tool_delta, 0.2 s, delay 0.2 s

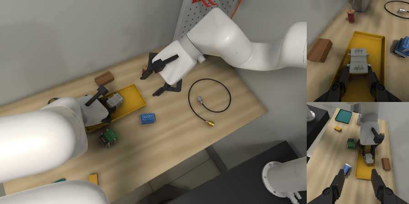R 59 571 357, -61 73 -32, -60 -15 78, 60. L -100 731 341, 52 66 54, 71 1 -70, 41. Camera 764, 9 89 45, 99 -11 0

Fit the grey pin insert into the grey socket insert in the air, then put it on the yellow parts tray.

R500500500 L500500500500500500513
